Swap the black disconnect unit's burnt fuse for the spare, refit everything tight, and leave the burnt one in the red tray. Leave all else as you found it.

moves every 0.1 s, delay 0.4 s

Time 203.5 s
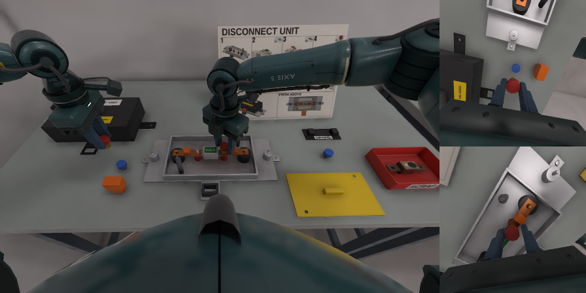C550 R504605335502600499581498442036e571530311 L427590328500600500502500400026e375527274 E500550

R500500500499444500500e500500500
R500500500499447501500
R500500500499460501500
R500501500499476500481
R500500500500489500500
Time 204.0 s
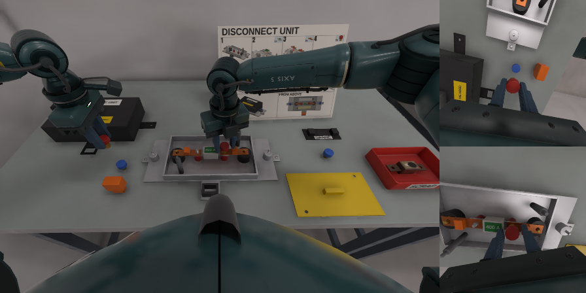C550 R503605335502600499590499543036e572533312 L427590328500600500502500400026e375527274 E500550

hold
hold
R500499501500505500500
R500500501501524499500
R500500501501545499500
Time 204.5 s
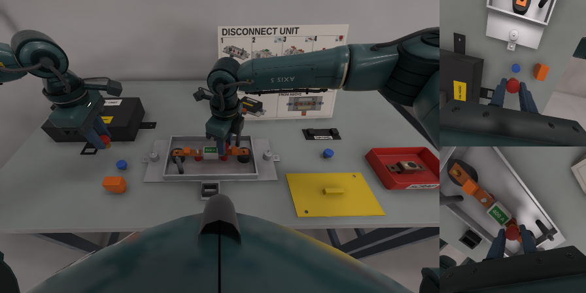C550 R503605335501600499547500588027e572533311 L427591328500600500502500400026e375527274 E500550

R500500501501556499500e498495500
R500500501501557499500
R501500501502557498500
R501500501502557498500
R501500501502557498500
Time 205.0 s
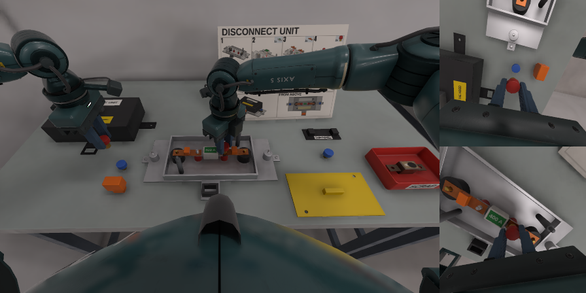C550 R503605335501600499575500566026e572533312 L427591328500600500502500400026e375527274 E500550

R501500501501557498500e496493500
R501500501501556498500
R501500501501557498500
R501500501501558498500
R501500500501558498500
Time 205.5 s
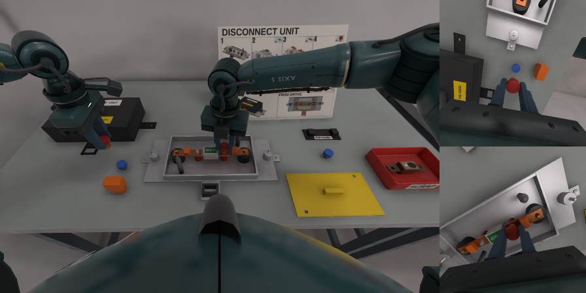C550 R503605335500600499590499456026e572531311 L427591328500600500502500400026e375527274 E500550

R501500500501557498500
R501500500501556499500e498491499
R501500500501557499500
R501500500501557499500
R502500500501556498500
